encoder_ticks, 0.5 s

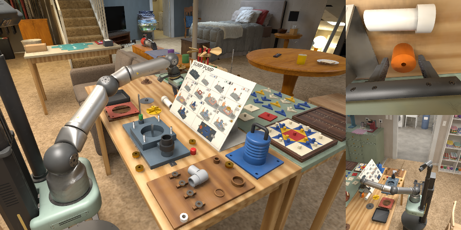R joints 131 -64 100 51 64 87 -3, 695 252 42, 21 0 -98, 0 100 0, 64. Torso joints 294. Base. Camera 105 -767 542, 42 78 -47, 88 -48 -1
3541,1323,3182,2634,2777,3039,2016,64,294,0,0,2048

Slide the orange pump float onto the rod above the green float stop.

3541,1323,3182,2633,2777,3038,2016,45,294,0,0,2048
